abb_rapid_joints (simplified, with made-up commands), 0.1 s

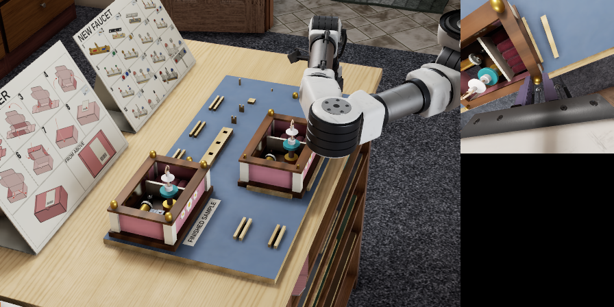R joints -73 91 86 141 -94 -91 -67, 548 13 99, 0 0 -100, -1 -100 0, 22. Torso joints 659. Base. Camera -72 1401 1060, 44 -69 -57, -86 -52 -2
MoveAbsJ [-73.0,91.5,86.0,140.7,-94.0,-91.2,-67.2], v10, fine, tool0;
g_MoveTo 21.5;
Set_torso [659.3];
Set_base [0.0,0.0,0.0];

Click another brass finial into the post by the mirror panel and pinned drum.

MoveAbsJ [-72.7,92.1,84.3,140.4,-95.7,-91.9,-67.2], v80, fine, tool0;
g_MoveTo 28.5;
